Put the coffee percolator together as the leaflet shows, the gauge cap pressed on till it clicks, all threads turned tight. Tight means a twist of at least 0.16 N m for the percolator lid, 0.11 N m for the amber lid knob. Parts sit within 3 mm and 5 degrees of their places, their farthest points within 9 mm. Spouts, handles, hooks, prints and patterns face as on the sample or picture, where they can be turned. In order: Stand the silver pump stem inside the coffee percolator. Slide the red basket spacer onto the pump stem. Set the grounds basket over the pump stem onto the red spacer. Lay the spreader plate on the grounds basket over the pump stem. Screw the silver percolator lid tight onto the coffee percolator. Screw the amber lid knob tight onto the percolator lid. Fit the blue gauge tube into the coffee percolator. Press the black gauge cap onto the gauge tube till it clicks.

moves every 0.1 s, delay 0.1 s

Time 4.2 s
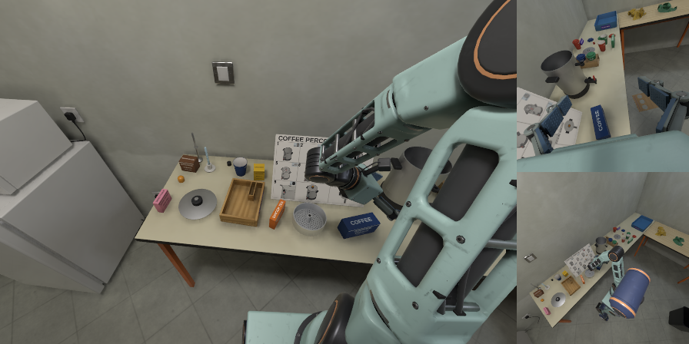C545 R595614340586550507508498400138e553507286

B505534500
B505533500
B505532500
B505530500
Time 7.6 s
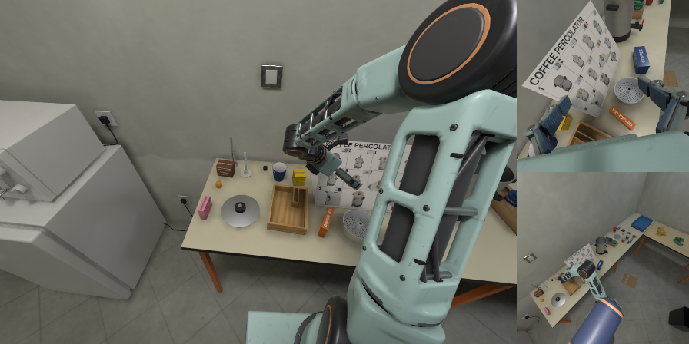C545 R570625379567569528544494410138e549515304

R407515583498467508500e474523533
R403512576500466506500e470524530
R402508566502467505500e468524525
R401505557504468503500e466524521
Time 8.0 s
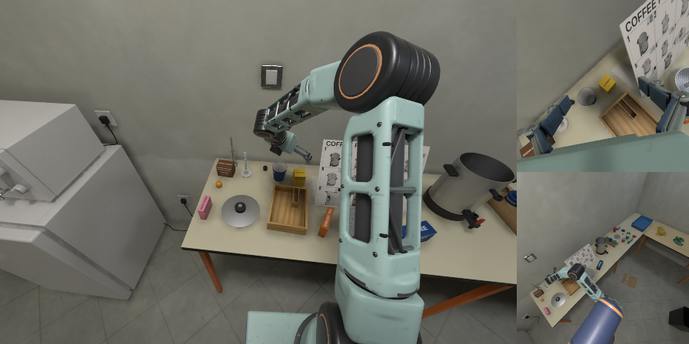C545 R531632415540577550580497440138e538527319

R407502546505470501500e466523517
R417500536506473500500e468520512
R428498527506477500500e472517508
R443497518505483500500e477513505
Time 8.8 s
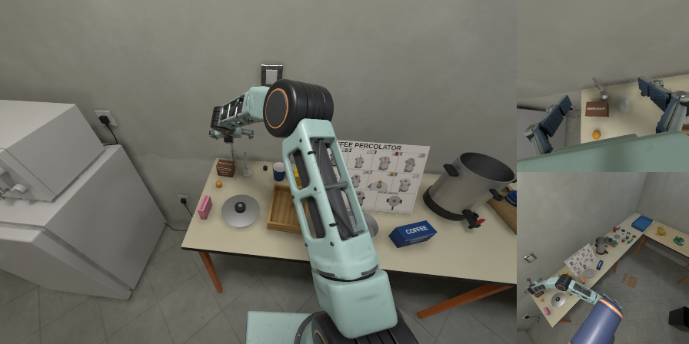C545 R472633443501571570600499499138e516542329

hold
hold
R499497506500500500460
R496495513500500500460
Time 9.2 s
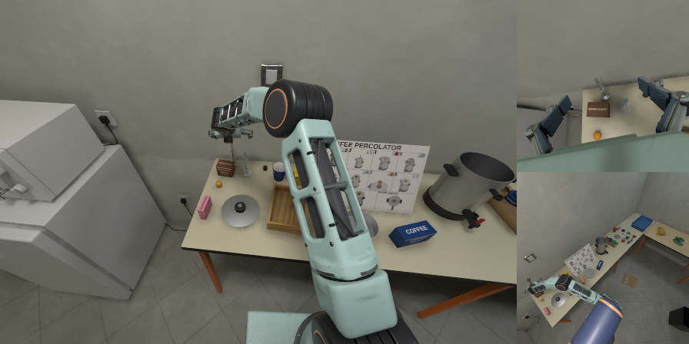C545 R472633443500571571600500500138e515542329

R494494517500500500460
R494492519500500500460
R495494516500500500460
R496497514500500500460
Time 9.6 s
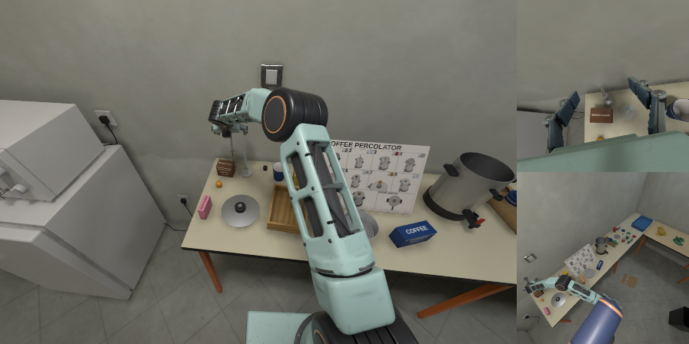C545 R470630449500571571600500500101e515548333

R496502510501500500460
R498507507501500500472
R498508504
R499507502
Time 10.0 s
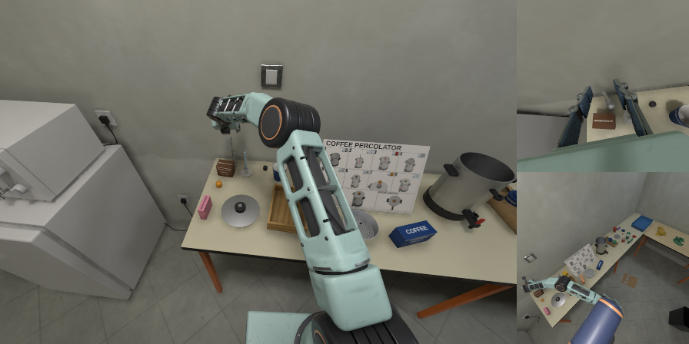C545 R468631454500571571600500500044e514553335

R500504500
R500502500
R500501500
hold
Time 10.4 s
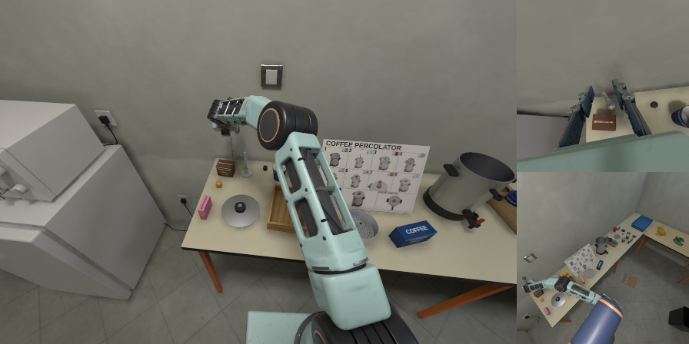C545 R468633455500570571600500500044e513555336

hold
hold
R499512501500500500488
R497524502
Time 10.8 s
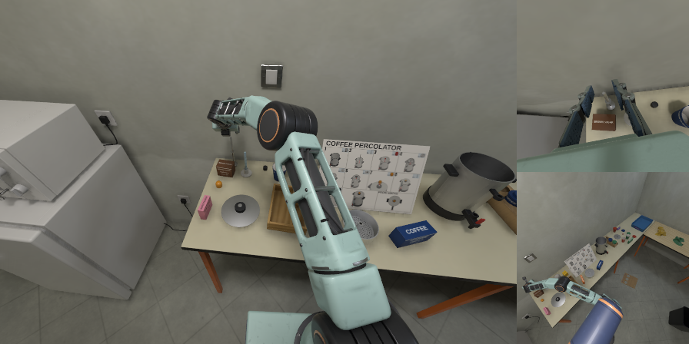C545 R468633455500570571600500500044e513555336

R497527503499500501500
R498521503
R500519501
R499518500
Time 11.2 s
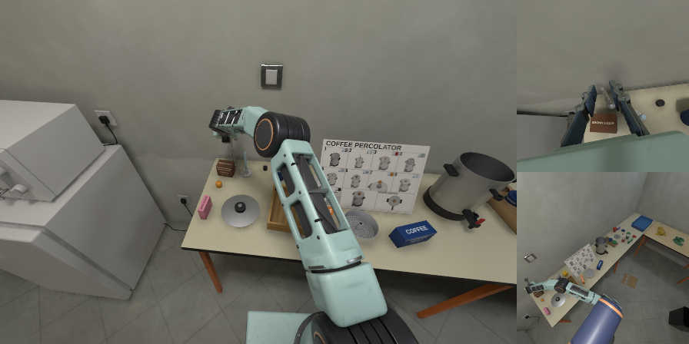C545 R467644456500571570600501500032e511561338

R499510500
hold
hold
hold
R500500500500500500468
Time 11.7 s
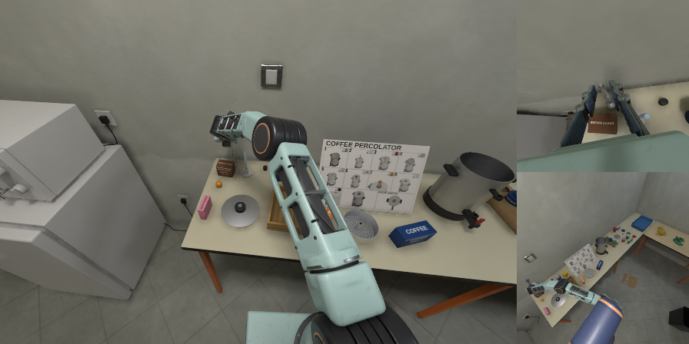C545 R467648456500571570600501500032e510564338

hold
hold
hold
hold
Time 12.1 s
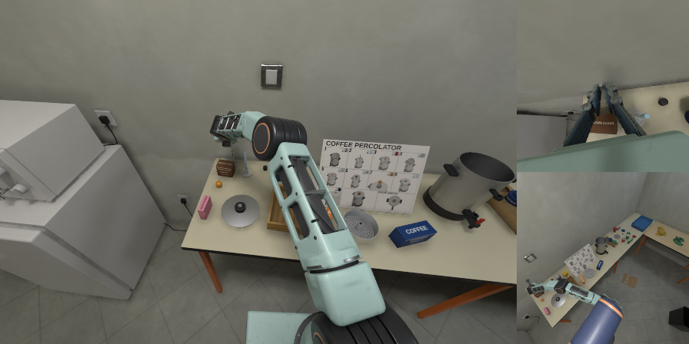C545 R467648456500571570600501500009e510564338

hold
hold
hold
R501487500
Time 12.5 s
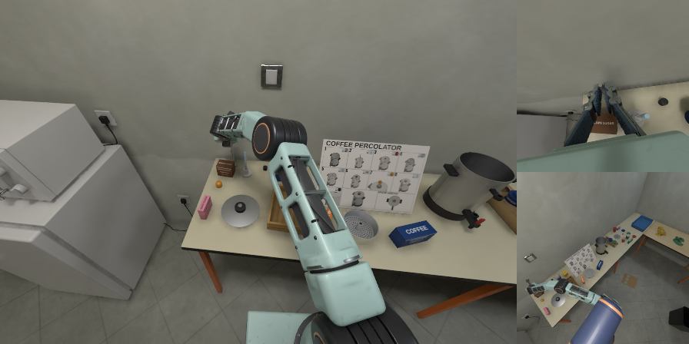C545 R467648456500571570600501500009e510564338

R501474500
R502467498
R503467498
R505466497
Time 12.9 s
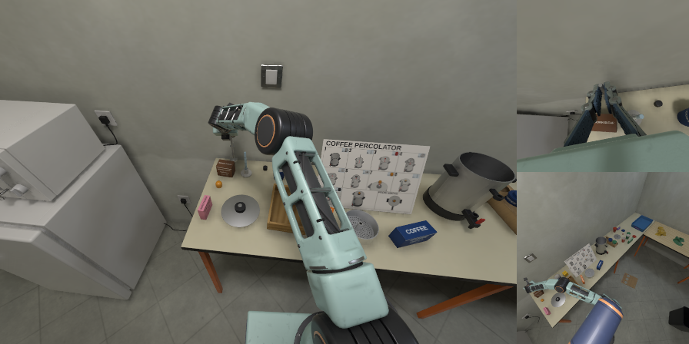C545 R468637455499571570600501500009e512558337

R507464496
R507461495
R508460495
R510461493
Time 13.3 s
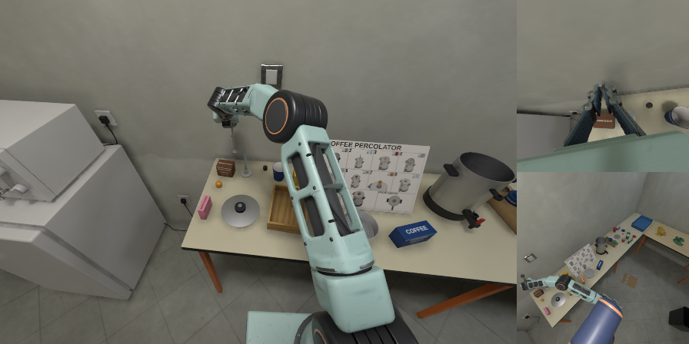C545 R471620453499571570600501500009e516549333

R513462489e516475488
R516461486e518472485
R519459484500501500500e518471482
R520457483
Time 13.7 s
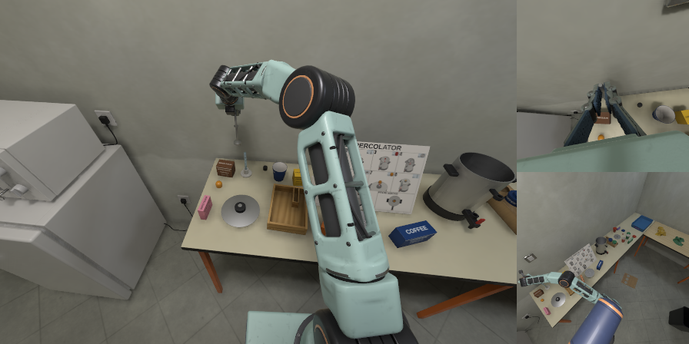C545 R477603448499571571600501500009e522538328

R520457482
R521457482
R520457482500501499500
R520459482
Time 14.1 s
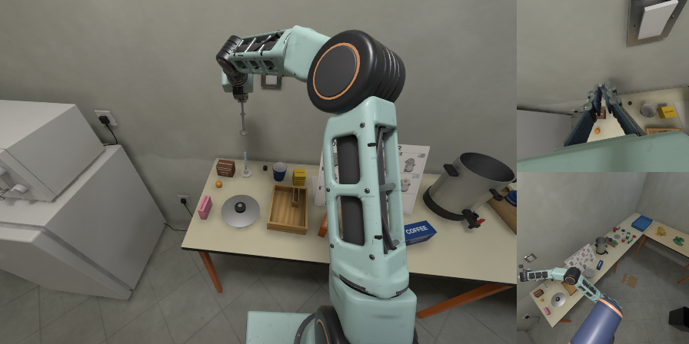C545 R486584440500571571600501499009e530525318

R520459483
R518464485499501500500
R515471488
R508484494
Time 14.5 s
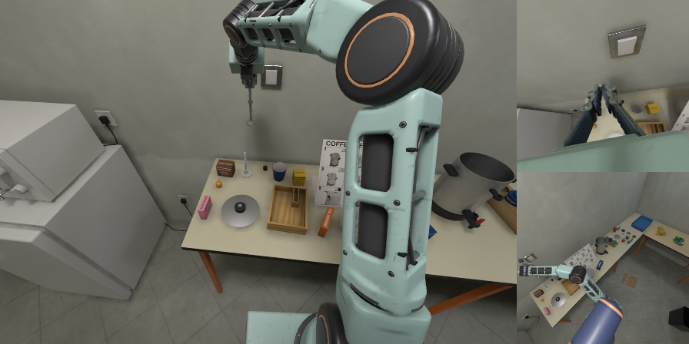C545 R494568432501571570600500498009e535517308

R502494498
hold
hold
hold
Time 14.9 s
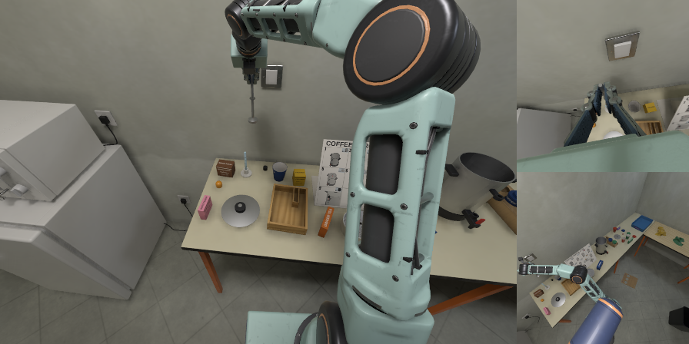C545 R495565431502571570600500498009e536515305

B500499500
B500497500
B500495500
B500493500
B500491499
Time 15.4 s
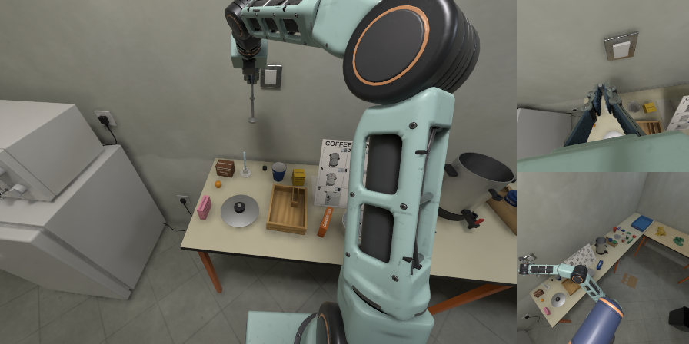C545 R495565431502571570600500498009e536515305

B499490499
B499488499
B499486499
B500484499
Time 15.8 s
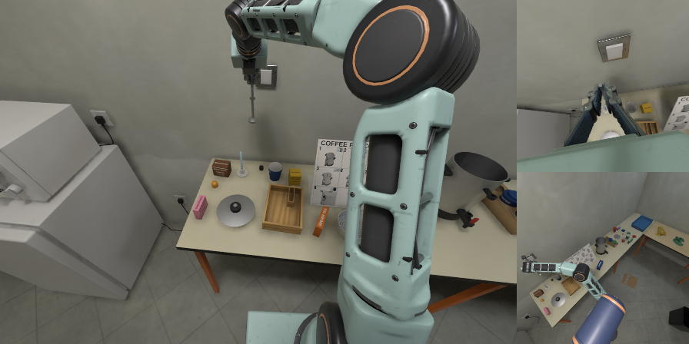C545 R495565431502571570600500498009e536515306

B500482499
B499480499
B499479499
B499477499
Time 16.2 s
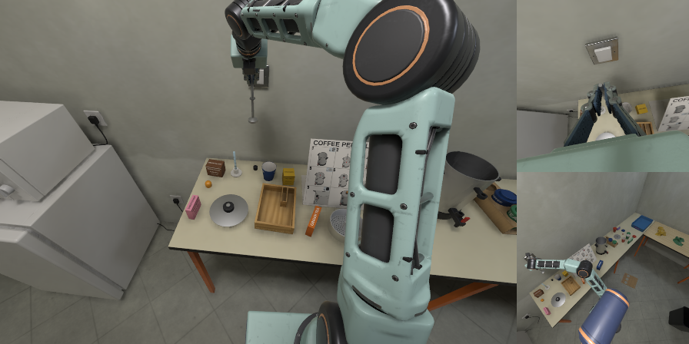C545 R495565431502571570600500498009e536515305

B499475499
B499474499
B499473499
B499471498
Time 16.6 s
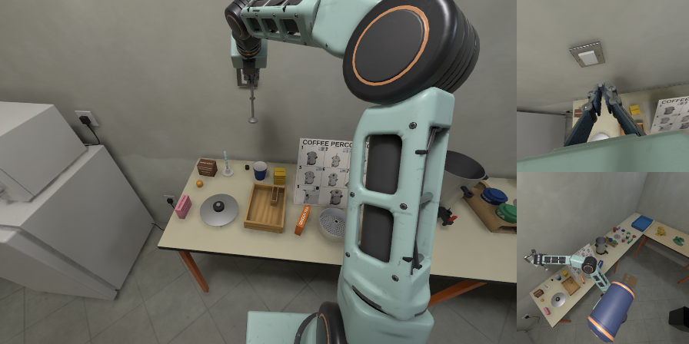C545 R495565431502571570600500498009e536515306

B499470498
B499469498
B499467498
B499465498
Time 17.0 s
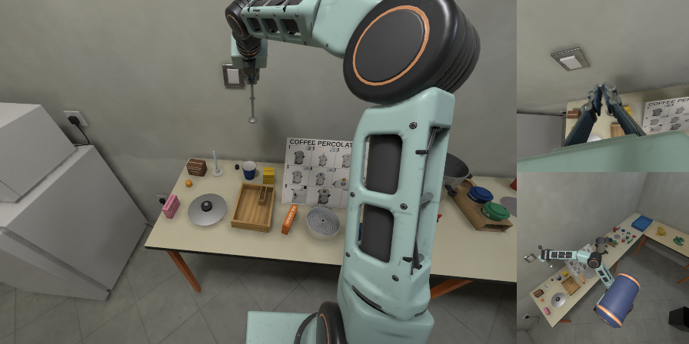C545 R495565431502571570600500498009e536515305

B499465498
B499464498
R500500500 B499463498
B499462498
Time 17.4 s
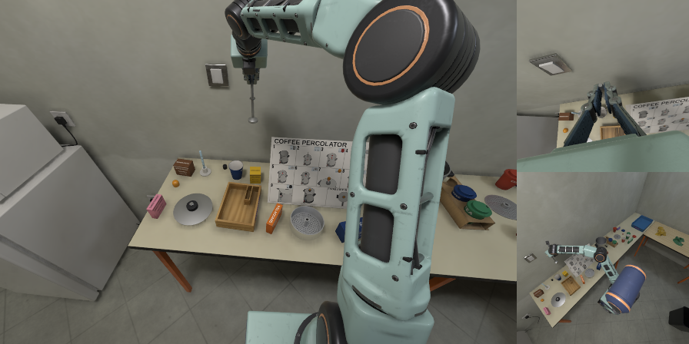C545 R495565431502571570600500498009e536515305

B498462498
B498461498
B499461498
B499461498
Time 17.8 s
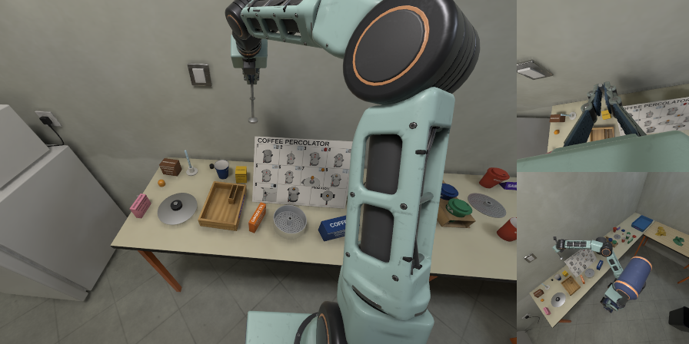C545 R495565431502571570600500498009e536515306

B499460498
B498460498
B498460498
B499460498
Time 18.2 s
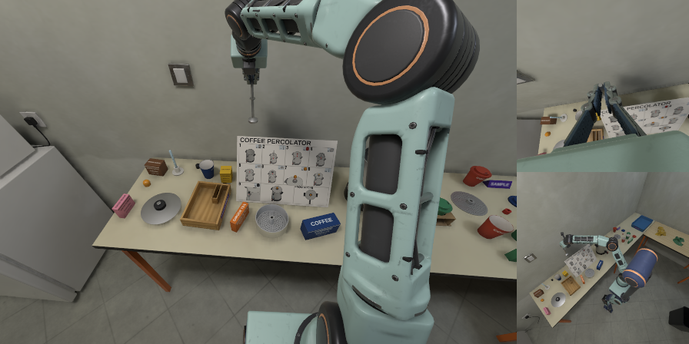C545 R495565431502571570600500498009e536515305

B499460498
B499460498
B498461498
B498461498
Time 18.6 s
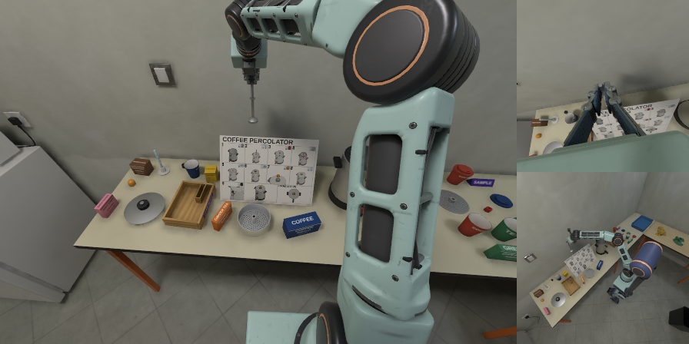C545 R495565431502571570600500498009e536515305

B499461498
B499462498
B499462498
B498463498
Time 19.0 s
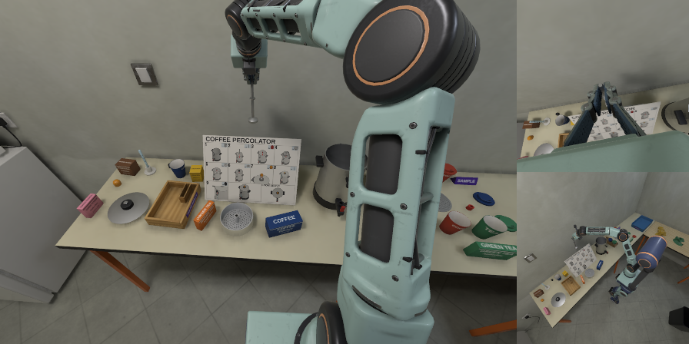C545 R495565431502571570600500498009e536515305

B498463498
B499464498
B499465498
B499466498
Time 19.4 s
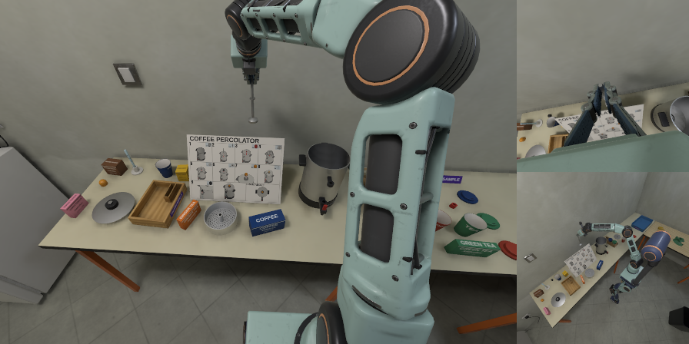C545 R495565431502571570600500498009e536515306

B499467498
B499469498
B499471499
B499472499
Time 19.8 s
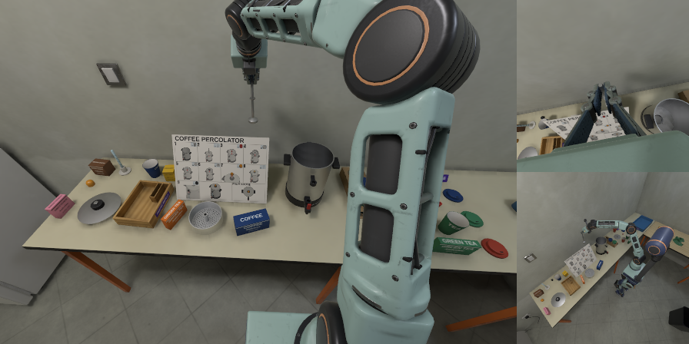C545 R495565431501571570600500498009e536515305

B499473498
B499474498
B499476499
B499477499
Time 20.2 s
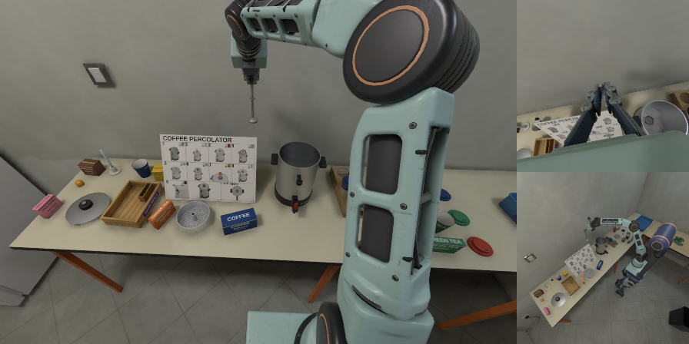C545 R495565431502571570600500498009e536515306

B499480499
B500481499
B500483499
B499485499
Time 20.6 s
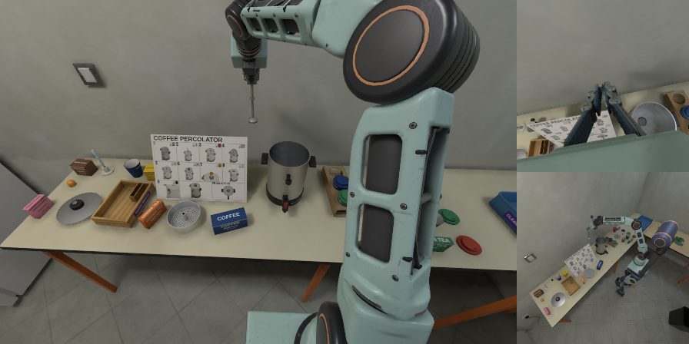C545 R495565431502571570600500498009e536515306

B499487499
B500488500
B500490500
B500492499
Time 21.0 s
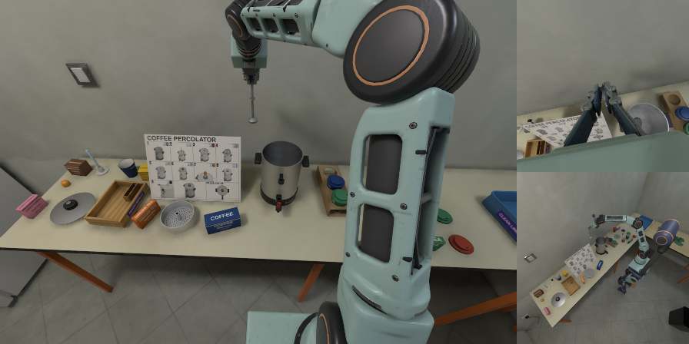C545 R495565431502571570600500498009e536515306

B500494499
B500496500
hold
hold
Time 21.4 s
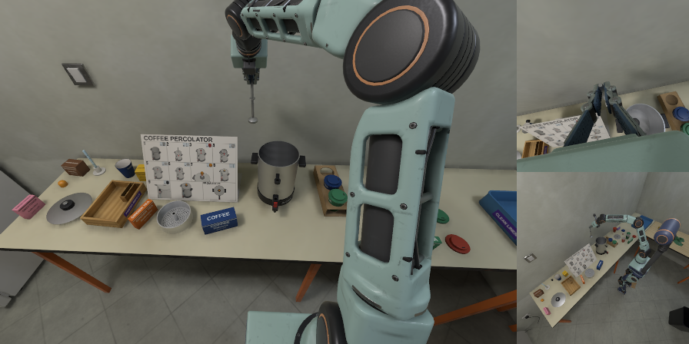C545 R495565431501571570600500498009e536515305

hold
R511504490500502500500
R523508480500505500500
R531510471500506500500
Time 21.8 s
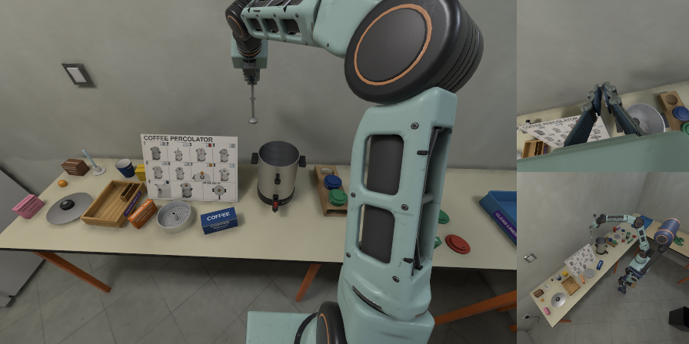C545 R497566430503571570600500496009e537514303

R534512469500507500500
R533514471499507500500
R531515473499507500500
R525516477499506499500
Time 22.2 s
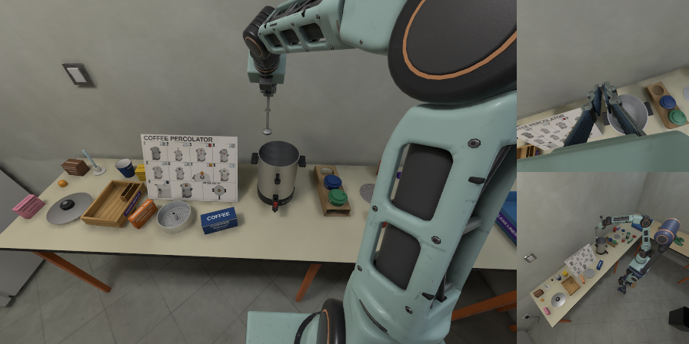C545 R511572417509571570599501487009e538506289

R520517481499505499500
R515517487500504500500
R511519491500504500500
R506521494499504500500
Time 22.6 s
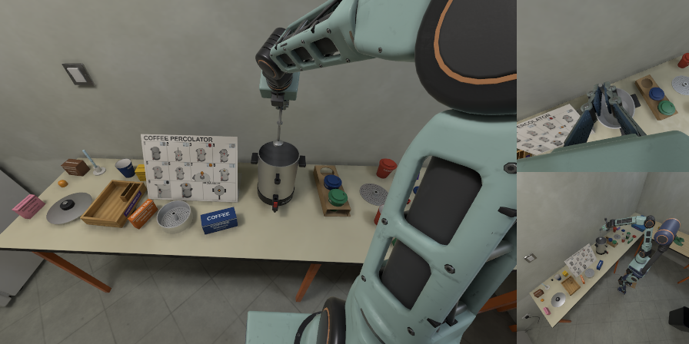C545 R520579409514571569598501479009e537504281

R503525496499504500500
R502534499500504499500
R500543500500504499500
R499550500500502500500
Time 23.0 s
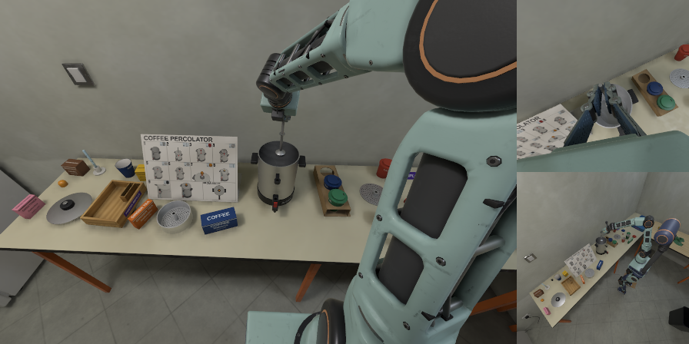C545 R522590407519571568596500473009e537505285

R500550499
R500545499
R499538499
R499526499
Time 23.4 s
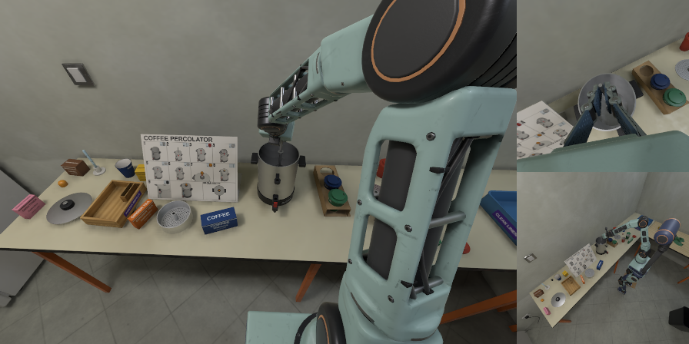C545 R522612407520571568596500471009e535509295

R500513499
R501505499
R500503500
hold
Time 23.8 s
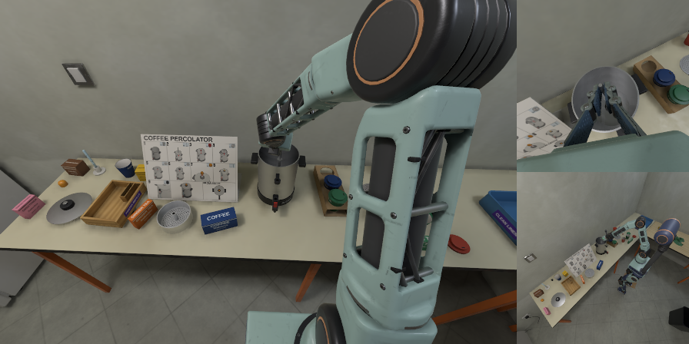C545 R522619407520571568596500471009e534512300

hold
hold
hold
hold
R498508501e503504507
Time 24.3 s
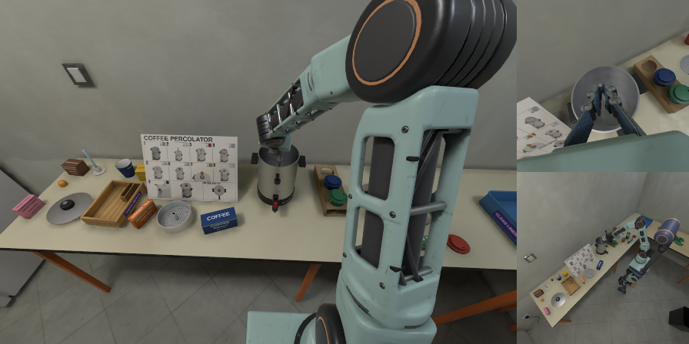C545 R522620407520571568596500471009e534512300

R496517501
R496522501
R497521500
R499522500
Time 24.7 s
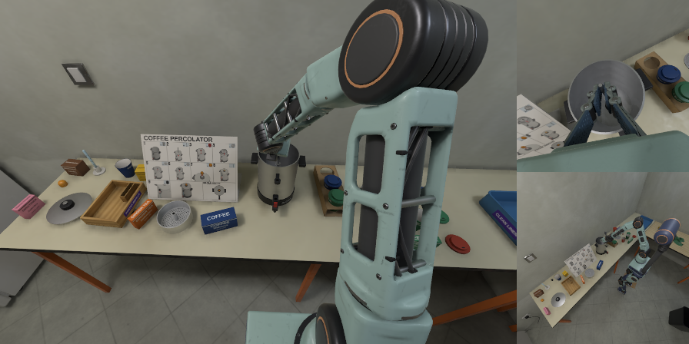C545 R520627407520571568596500471009e535515305

R500523500
R500519500
R500514499
R500507499
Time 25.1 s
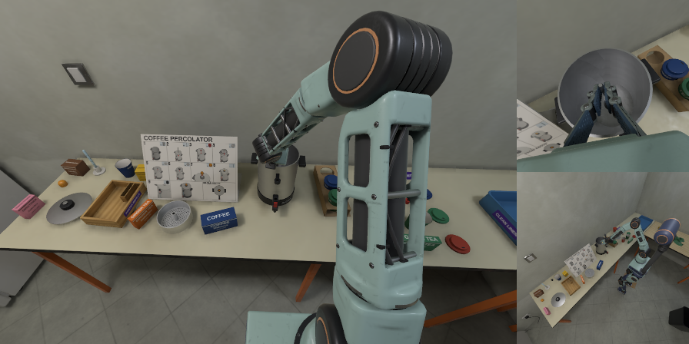C545 R520636408520571568596500471009e534519311

R500502500
hold
hold
R500501500500500500515
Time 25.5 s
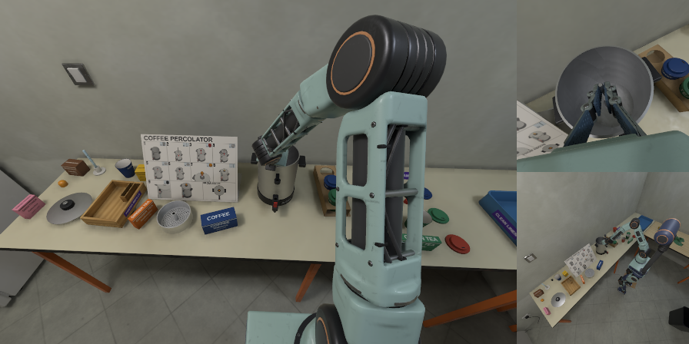C545 R520637408521570568596500471009e534520312

R500500500
hold
hold
hold
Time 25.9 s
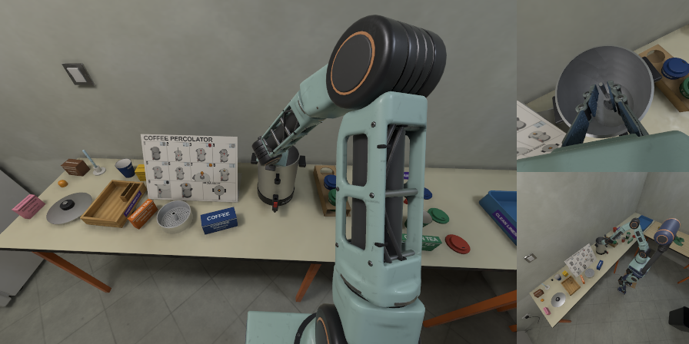C545 R520637407521570568596500471024e534520312

hold
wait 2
R499486496
R498473492
R499466488499500500500
